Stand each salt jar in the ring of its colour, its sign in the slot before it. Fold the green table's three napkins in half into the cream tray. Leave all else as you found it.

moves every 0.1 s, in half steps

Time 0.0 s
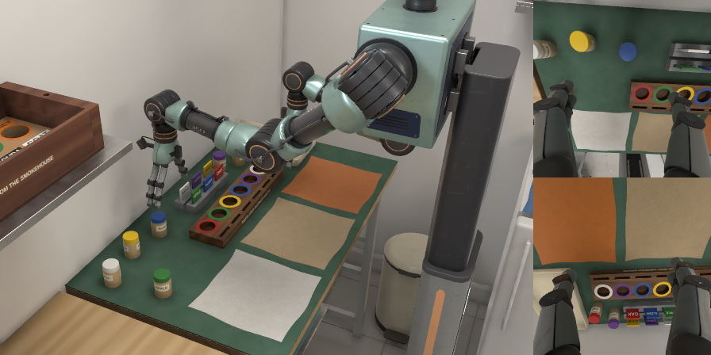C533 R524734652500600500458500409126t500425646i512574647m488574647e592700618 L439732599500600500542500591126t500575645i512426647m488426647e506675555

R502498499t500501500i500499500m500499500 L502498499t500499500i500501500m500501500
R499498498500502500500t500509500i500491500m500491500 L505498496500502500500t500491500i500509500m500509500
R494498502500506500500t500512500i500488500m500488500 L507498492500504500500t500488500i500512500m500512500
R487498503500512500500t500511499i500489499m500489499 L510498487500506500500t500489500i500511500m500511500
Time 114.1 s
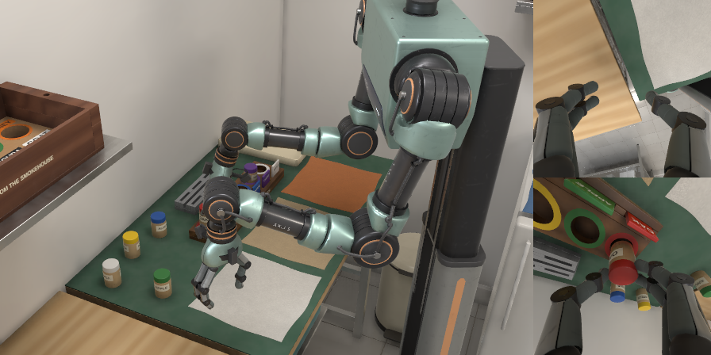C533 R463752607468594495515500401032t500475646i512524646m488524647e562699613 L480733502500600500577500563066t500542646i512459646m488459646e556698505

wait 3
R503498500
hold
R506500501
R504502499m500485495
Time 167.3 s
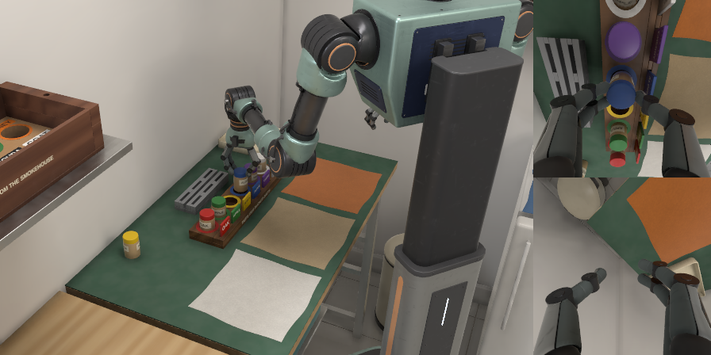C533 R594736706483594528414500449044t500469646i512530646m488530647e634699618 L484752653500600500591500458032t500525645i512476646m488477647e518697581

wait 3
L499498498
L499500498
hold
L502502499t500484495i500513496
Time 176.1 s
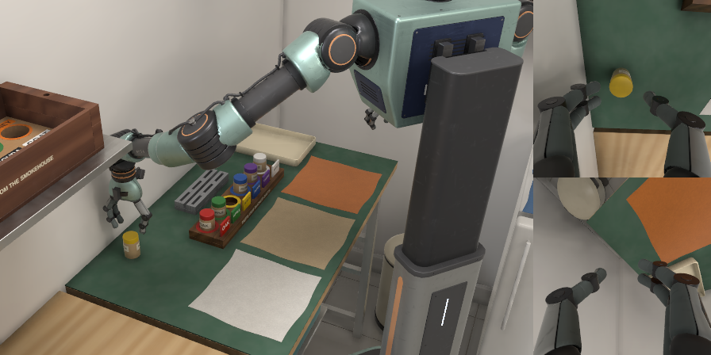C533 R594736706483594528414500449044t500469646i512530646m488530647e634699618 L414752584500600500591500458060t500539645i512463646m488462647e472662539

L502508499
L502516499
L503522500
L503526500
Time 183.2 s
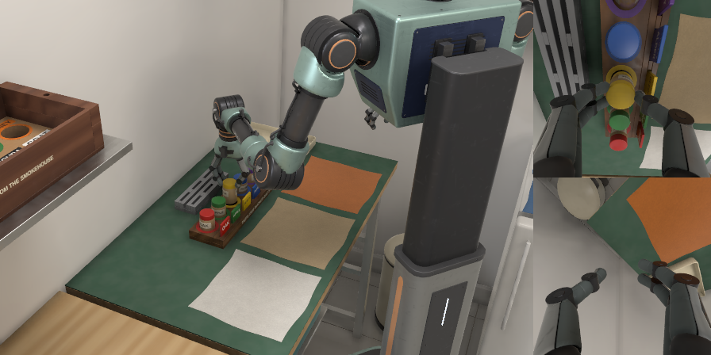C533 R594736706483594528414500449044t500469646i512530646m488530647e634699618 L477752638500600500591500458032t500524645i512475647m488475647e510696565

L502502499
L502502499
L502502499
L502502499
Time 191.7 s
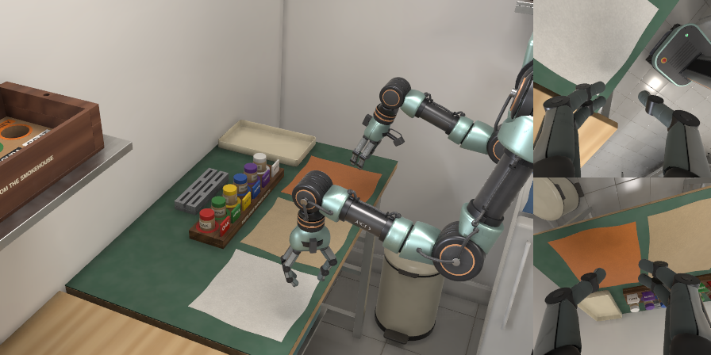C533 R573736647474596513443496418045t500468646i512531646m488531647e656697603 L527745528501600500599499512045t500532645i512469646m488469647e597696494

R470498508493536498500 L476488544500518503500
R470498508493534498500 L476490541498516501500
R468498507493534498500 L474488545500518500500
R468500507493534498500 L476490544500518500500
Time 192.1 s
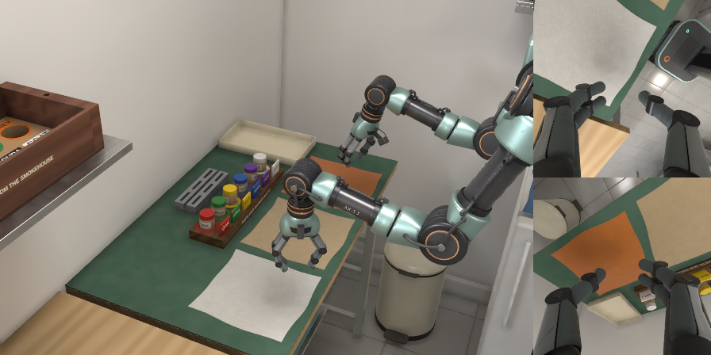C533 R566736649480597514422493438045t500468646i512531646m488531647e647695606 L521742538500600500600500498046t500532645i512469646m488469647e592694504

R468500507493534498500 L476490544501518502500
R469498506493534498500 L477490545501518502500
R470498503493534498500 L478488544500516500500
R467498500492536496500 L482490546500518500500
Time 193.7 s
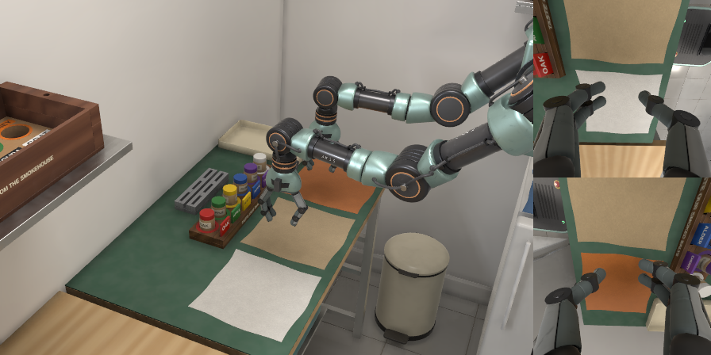C533 R542739640499600503405498532045t500468646i512531646m488531647e619675614 L514739579500600500590500456046t500532645i512469646m488469647e581677536

R486500475494526499500 L511500544
R489500479497516500500 L511498537
R492500483497508500500 L508498527
R497500487 L507498520
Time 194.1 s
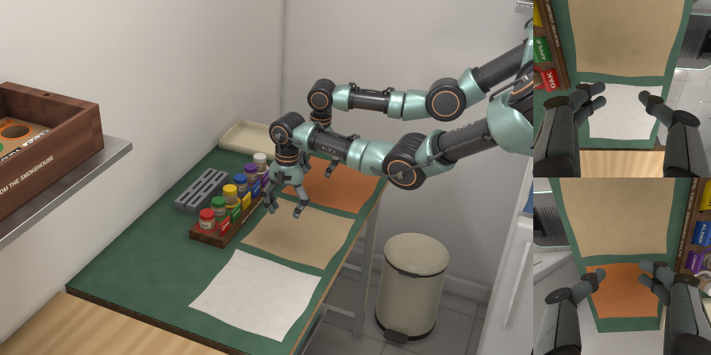C533 R539739636500600501410500544045t500468646i512531646m488531647e616672614 L515740587500600500590500455046t500532645i512469646m488469647e580673540

R500498493
hold
hold
hold
hold
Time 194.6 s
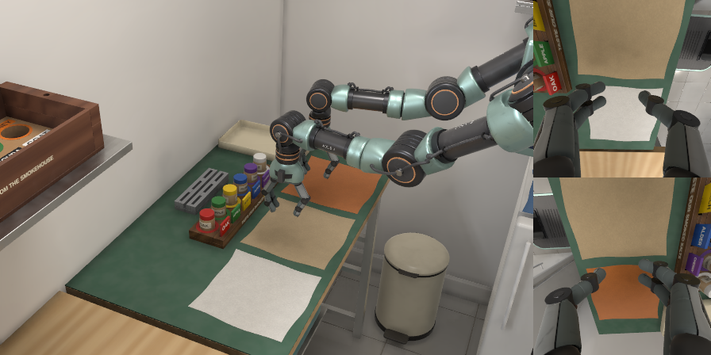C533 R538740635500600500411500545045t500468646i512531646m488531647e615671614 L516740589500600500590500456046t500532645i512469646m488469647e580673541

hold
L502498496
hold
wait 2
R504502499 L503500498
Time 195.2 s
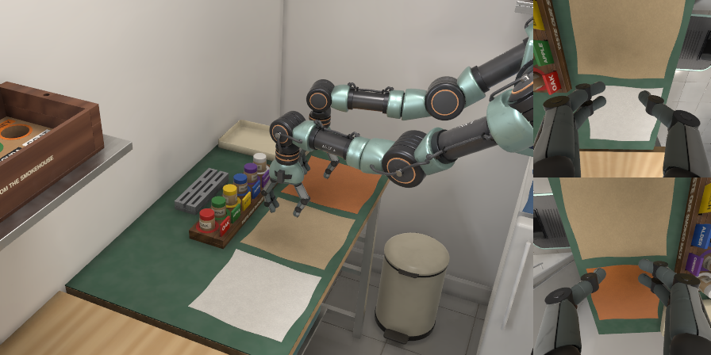C533 R538740635500600500411500545045t500468646i512531646m488531647e615671614 L515740588500600500590500456046t500532645i512469646m488469647e579673541

R504512499e497510502 L503512498e496512501
R504528499e497528502 L503530498e496530501
R502544499e495540504 L503546498e496540501
R502552499e494538505 L502552499e493538500
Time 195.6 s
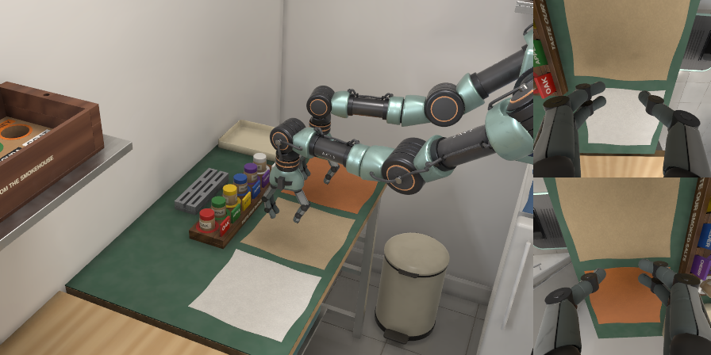C533 R539746635500600500411500545045t500468646i512531646m488531647e615677614 L516746588500600500590500456046t500532645i512469646m488469647e579678541

R502552499e495538504 L502550499e493538500
R504546499e495540504 L502546499e494540502
R503540500e497540502 L503540500e496540501
R504542499e497540502 L504542499e496540501
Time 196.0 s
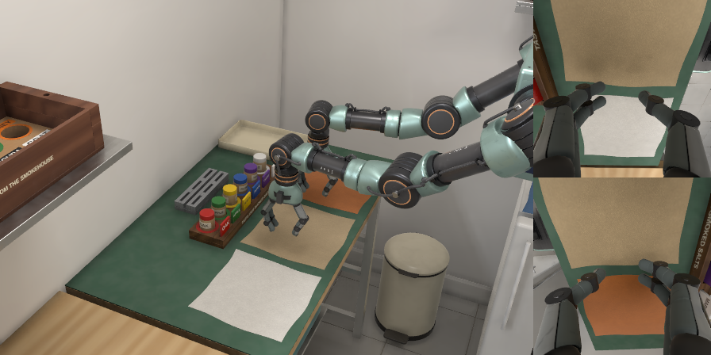C533 R539756635500600500411500545045t500468646i512531646m488531647e615686614 L515756588500600500590500456046t500532645i512469646m488469647e579688541

R503540498e497538502 L504540499e496540501
R503534498e497540502 L502534499e496540501
R502520499e497534500 L502522499e498534501
Re498514501 Le498514501
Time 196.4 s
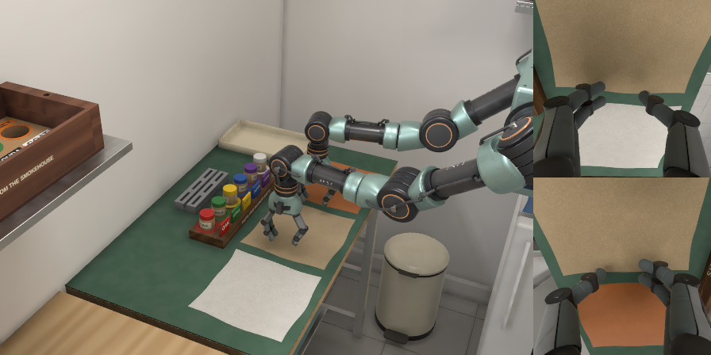C533 R539763635500600500411500545045t500468646i512531646m488531647e615695614 L515763588500600500590500456046t500532645i512469646m488469647e579697541

hold
hold
L503498498
hold
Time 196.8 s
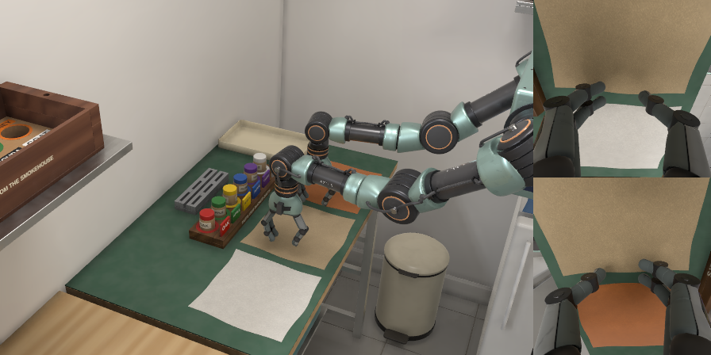C533 R539763635500600500411500545045t500468646i512531646m488531647e615695613 L516764588500600500590500456046t500532645i512469646m488469647e580697541

R503502500 L502500499
R504506499 L502504499
R504512499501500502500 L503510498501500502500
R504518499 L503518498
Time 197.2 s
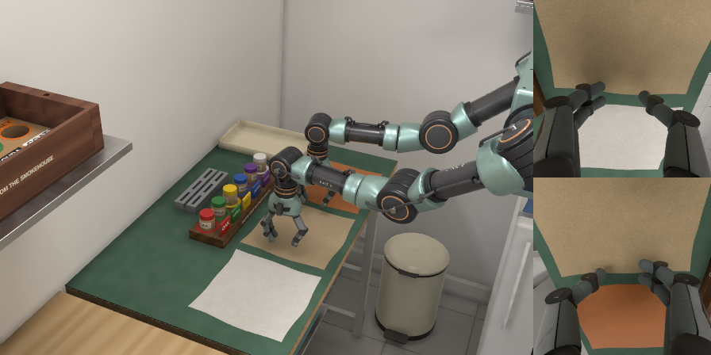C533 R539765635500600500411500545045t500468646i512531646m488531647e615695614 L515765588500600500590500456046t500532645i512469646m488469647e579697541

R504524499501500502500 L504524499
R502524499 L503524500500500503500
R503522498501500502500 L504522499
R504516499 L504516499
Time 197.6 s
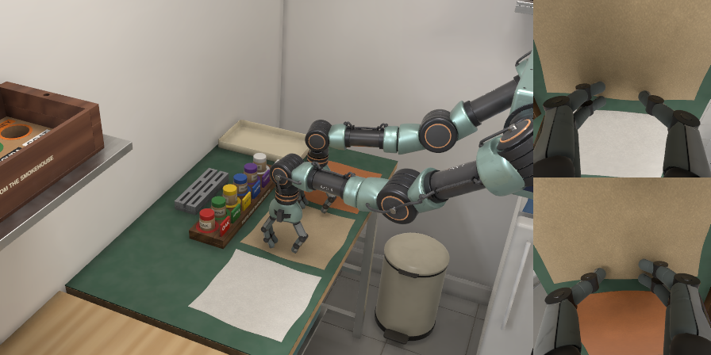C533 R539770635499600501411499545045t500468646i512531646m488531647e615695614 L516770588499600500590501456046t500532645i512469646m488469647e579697541

R504510499 L503508498501500502500
L502502499
hold
hold
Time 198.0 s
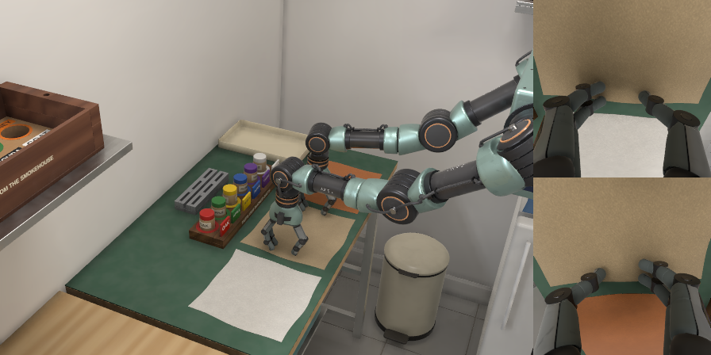C533 R539772635499600501411499545045t500468646i512531646m488531647e615695614 L515772589498600501590502456046t500532645i512469646m488469647e579697541

hold
R504500499 L503498498
R504502499 L503500498
R504504499 L503504498
R502502499 L502504499
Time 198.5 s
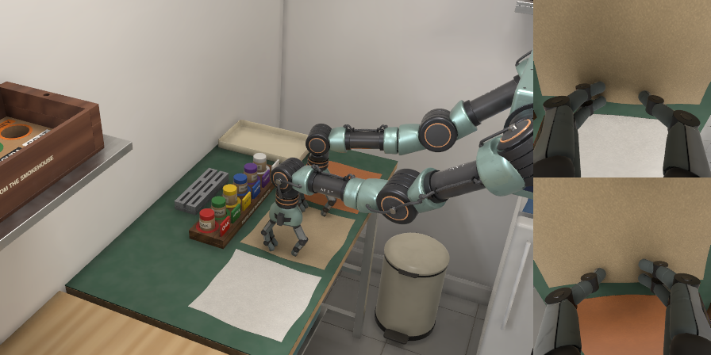C533 R539773635499600501411499545045t500468646i512531646m488531647e615695615 L516773588498600501590502456046t500532645i512469646m488469647e579697541

R502504499 L502504499
R503504498 L502504499
L503506498
hold
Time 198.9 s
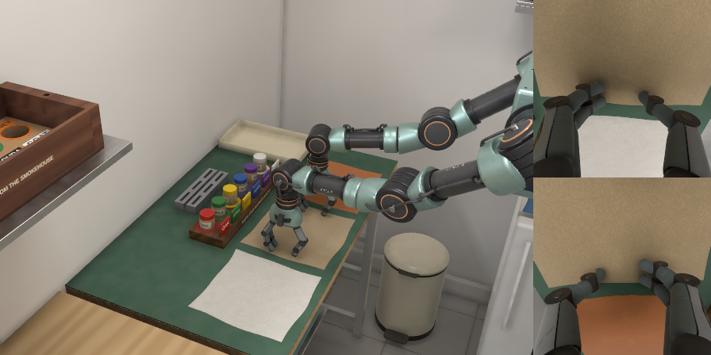C533 R539773635499600501410499545045t500468645i512531646m488531647e614694615 L516773588498600501590502456046t500532645i512469646m488469647e578696541

L502506499
R502506499
hold
L504504499t500500501m500499500
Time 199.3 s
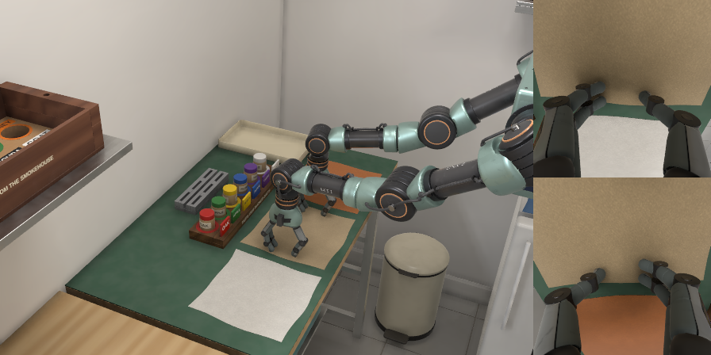C533 R539773635499600501410499545046t500468645i512531646m488531647e614693615 L515773589498600501590502456046t500532645i512469646m488470646e578695541

R504504499
hold
hold
Rm500500499
L503506498500500500500
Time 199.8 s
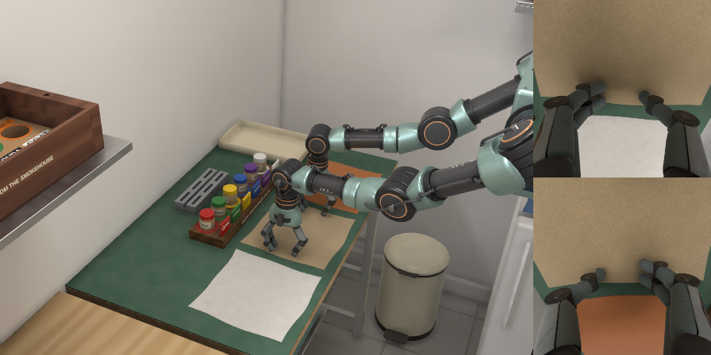C533 R539773635499600501410499545045t500468645i512531646m488531647e614693615 L515773589498600500590502456046t500532646i512469646m488469646e578695541

R503506498500500500500 L503506498499500498500
R502506499499500498500
Rt500499500m500500501 L503504498499500498500
R502506499499500498500 L503506498500500497500
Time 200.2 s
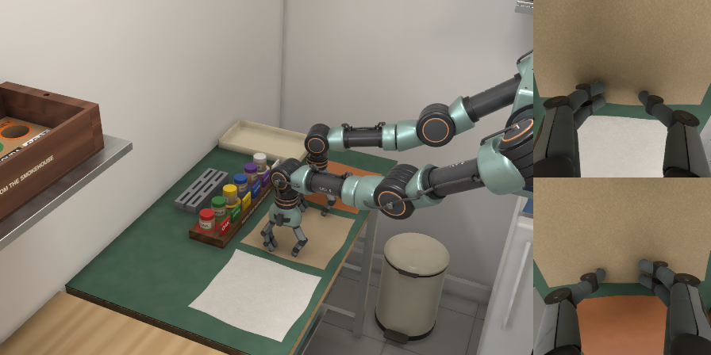C533 R539773635500600500410500545045t500468645i512530646m488530646e613692616 L515773589499600500590500455046t500532646i512469646m488469646e577694541

R503504498499500498500 L503506498499500496500i500500501
Rm500501501 Lm500500501
R506506498499500498500i500502501m500502501
L506506498m500499501
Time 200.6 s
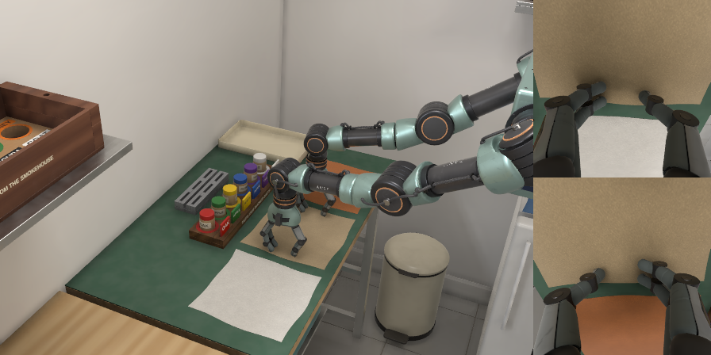C533 R538773635500600500410500545045t500467645i512529646m488530646e612691617 L515773589501600500590499456045t500532646i512470646m488470646e575692542

R506504498t500501500i500503501 Li500498501m500498501
hold
Ri500503501m500503501
Lm500497501
Ri500504501 Li500497501
hold
Rm500504501
R506506498500500500500i500504501 L506506498500500500500i500496501m500496501
hold
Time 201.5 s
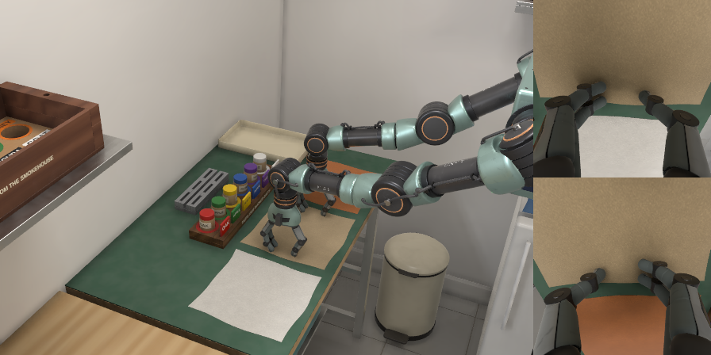C533 R538773635500600500411500545045t500468645i512530646m488530646e612691616 L515773589500600500590500456045t500532646i512470646m488470646e576693542

Ri500505501
R503504498 Lm500496501
Rt500499500 Lt500500499
R503506498 Li500496501
Rm500504501
hold
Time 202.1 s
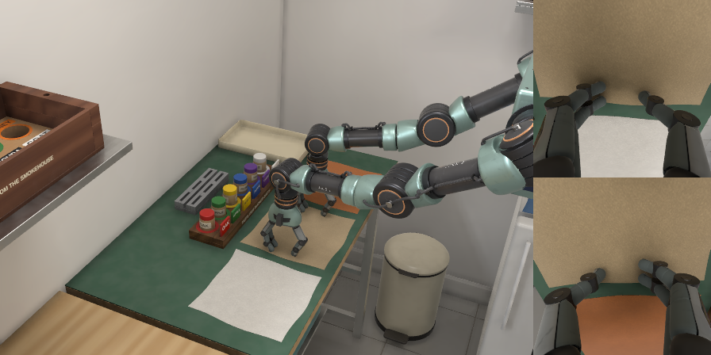C533 R539773635500600500411500545045t500468645i512530646m488531646e613692616 L515773589499600500590501456045t500532645i512469647m488469647e576693541

Ri500505501 Lm500496501
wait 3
R504506499500500500500 L503506498500502500500
Li500495501
R502504499t500499501i500506501 L503506498500500500500m500495501
R502504499500500500500m500504501
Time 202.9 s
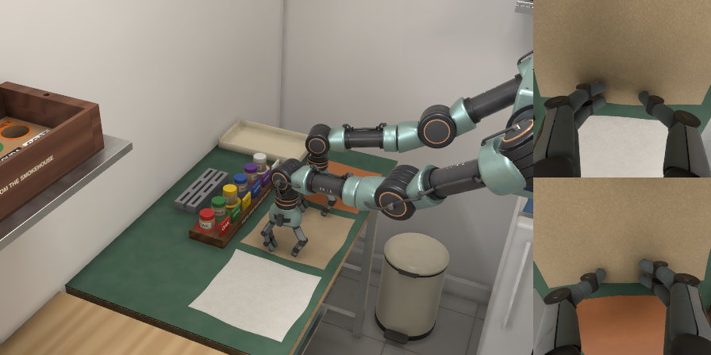C533 R539773635499600501411499545045t500468645i512531647m488531647e613692616 L515773589499600501589502455045t500532645i512469647m488469647e577695541

R502506499
hold
Ri500502501
Ri500501500
hold
Ri500501500
Ri500499500 Lm500495501
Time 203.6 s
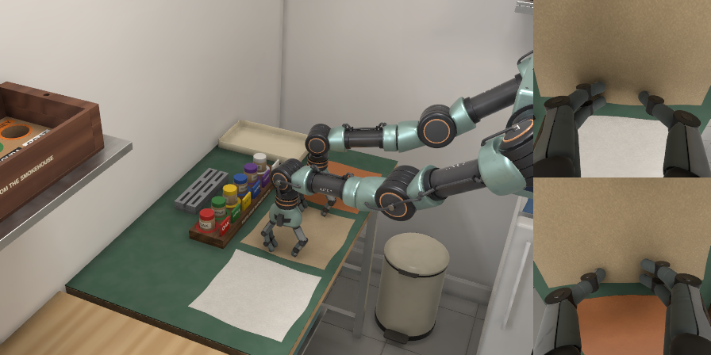C533 R539773635499600501411499545047t500468646i512533647m488532647e613692616 L515773589498600501590502455046t500532645i512469647m488469647e577695541

Rt500499500m500502500
Rt500505500i500495500m500495500 Lt500496500i500504500m500504500
Li500505500m500505500
Ri500494500m500495500 Lt500496500i500505500m500505500
R504506499t500501500i500494500m500494500 Lt500496500i500505500m500505500
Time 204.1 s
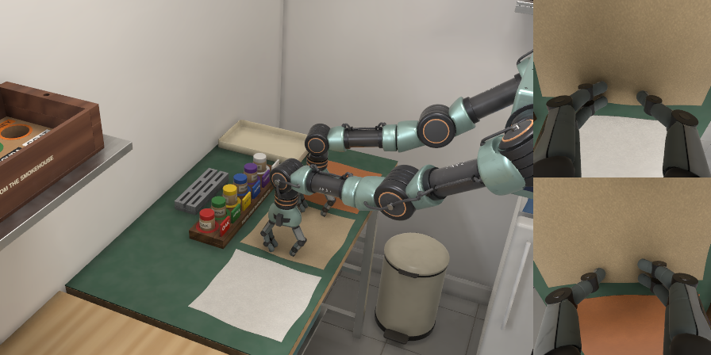C533 R538773635499600501411499545044t500468646i512529647m488530647e613692616 L515773589498600501590502455040t500529645i512472647m488472647e577695541

Ri500494499 Lt500496500i500505500m500505500
R504504499i500494499m500494499 L508506497t500496501i500505500m500505500
Ri500494499m500493499 Lt500496501i500506500m500505500
R506506498i500495500 L509508496t500495500m500506500
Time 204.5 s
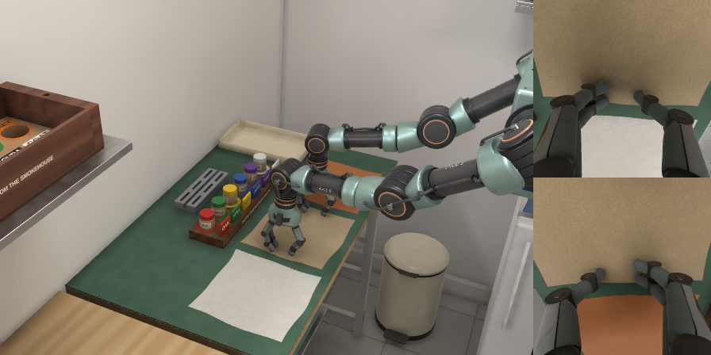C533 R539773635499600501411499545038t500468646i512522646m488524647e613693616 L515773589498600501590502455032t500525646i512476647m488474647e577695541

Rm500495500 Lt500495500i500506500m500506500
Ri500496500m500495500 L506508498t500494500i500506500m500502500
Ri500496500m500495500 Li500506500
R502506499i500496500m500495500 Lt500493499i500506499m500502499
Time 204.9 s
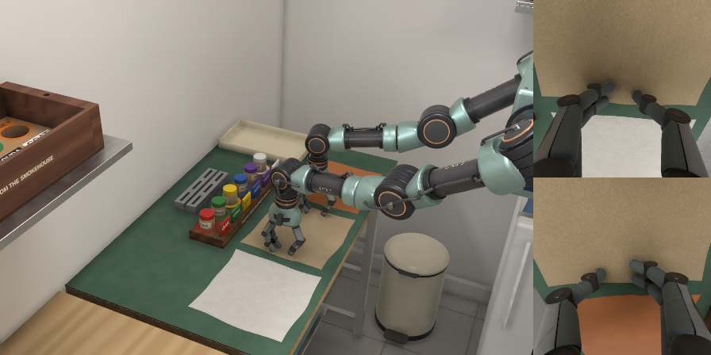C533 R539773635499600501411499545033t500468646i512517646m488520647e613692616 L515773589499600500590501455027t500522646i512483647m488473647e577694541

Ri500496501m500495500 L503506498t500493499i500506500
Ri500496501m500494500 L503506498t500493499i500505500m500502499
Ri500495500m500494500 Lt500493499i500505500
Ri500494499m500493499 Lt500493499i500506500
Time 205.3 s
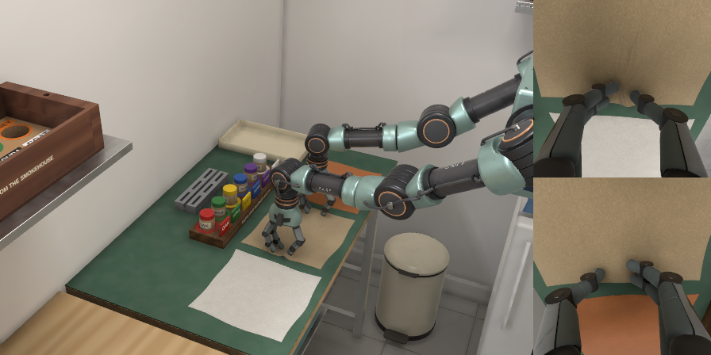C533 R538773635499600501411499545032t500467646i512514647m488519648e613692616 L516773588499600500589501455021t500519646i512488647m488475647e577694541

R506508498i500494499m500498499 Li500506500
Ri500494500 Lt500494499i500506499
Ri500495500 Lt500494499i500501499
R506506498t500501500i500495500 Lt500499499i500502499
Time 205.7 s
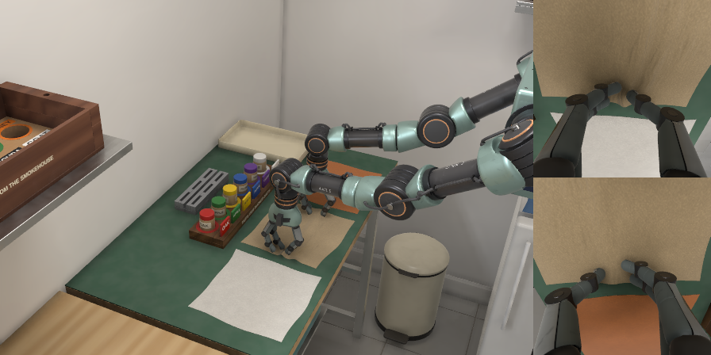C533 R538773635499600501411499545027t500468646i512506647m488518647e613692616 L515773589499600500590501456014t500514646i512491647m488475646e577694541

Ri500495500 Lt500492497i500507497m500506499
Ri500495500 Lt500486494i500513495m500512497
Rt500508498i500496498m500494498 Lt500480490i500516493m500517495
Rt500517496i500490495m500488496 L506506498t500484492
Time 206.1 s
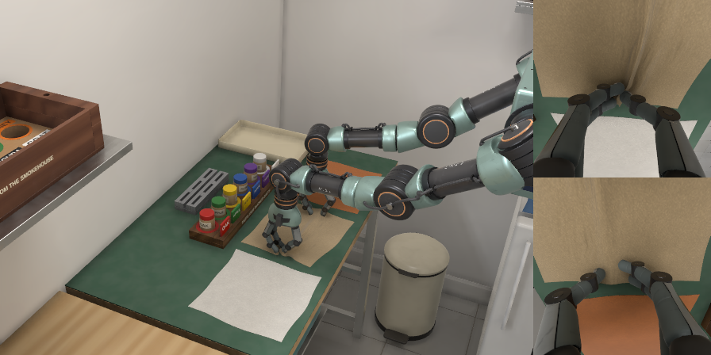C533 R539773635500600500411500545022t500469645i512502646m488515646e613693616 L515773589499600501590501455000t500504641i512495645m488488643e577694541

Rt500525492i500485491m500484493 Li500516493m500508497
Ri500488493m500487495 Lt500490495m500504499
Rt500513496i500490496m500490497 L505506496
R502500499t500507498m500494499 Lt500489495i500516493
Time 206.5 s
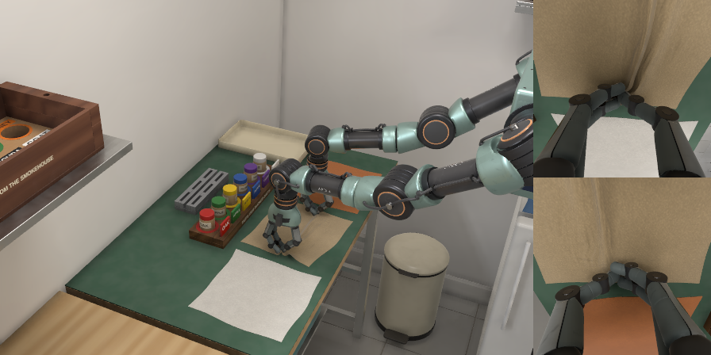C533 R539774635499600501411499545000t500488640i512493641m488500640e613693616 L515773589499600501590501455000t500503641i512496645m488490642e577694541

R503502498t500507498m500495500 Lm500504499
R503504498t500509497m500495499
Rm500495499 Lt500488494i500516493m500505499
L506508495i500517493
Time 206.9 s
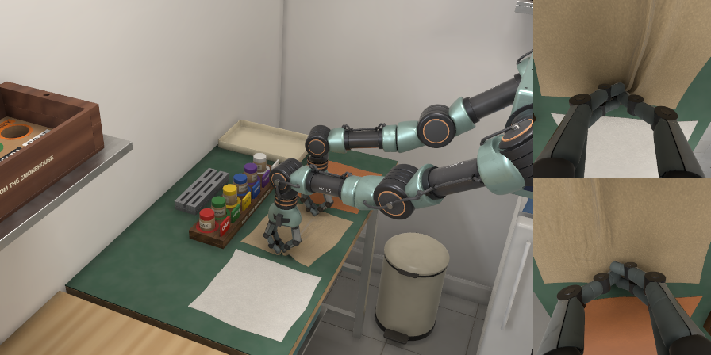C533 R539774635499600501411499545000t500489641i512492642m488497641e613692616 L515773589499600501590502456000t500502641i512496646m488490643e577694541

R502506499t500509497
Rm500495498 Lt500487493i500518492m500506497
Rt500510496
L506508495
Lm500506498
R504504499
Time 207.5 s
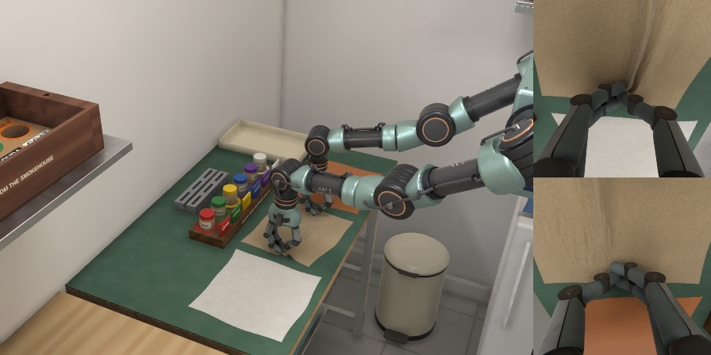C533 R538774635499600501411499545000t500489641i512492642m488497642e612691616 L515773589498600501590502456000t500503642i512496646m488491643e577694541

hold
hold
R503506500
hold
